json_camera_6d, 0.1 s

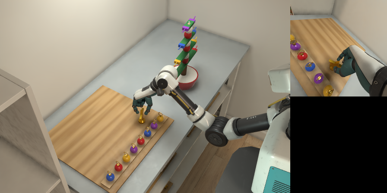R -15 70 1355, -3 84 54, -99 -12 12, 12, tips 15 28 124, 15 66 125, 6 44 74, -10 41 66, -22 39 59. Base. Camera 1074, 0 -71 -70
{"arm": {"position": [-0.015, 0.070, 1.355], "rotation": [-0.164, 0.529, -0.833, -0.986, -0.116, 0.121], "gripper": 0.012, "thumb": [0.015, 0.028, 0.124], "index": [0.015, 0.066, 0.125], "middle": [0.006, 0.044, 0.074], "ring": [-0.010, 0.041, 0.066], "little": [-0.022, 0.039, 0.059]}, "base": [0.000, 0.000, 0.000]}

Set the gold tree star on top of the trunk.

{"arm": {"position": [-0.016, 0.077, 1.362], "rotation": [-0.164, 0.530, -0.832, -0.986, -0.117, 0.121], "gripper": 0.013, "thumb": [0.015, 0.027, 0.124], "index": [0.015, 0.067, 0.125], "middle": [0.006, 0.044, 0.074], "ring": [-0.010, 0.041, 0.066], "little": [-0.022, 0.039, 0.059]}, "base": [0.000, 0.000, 0.000]}
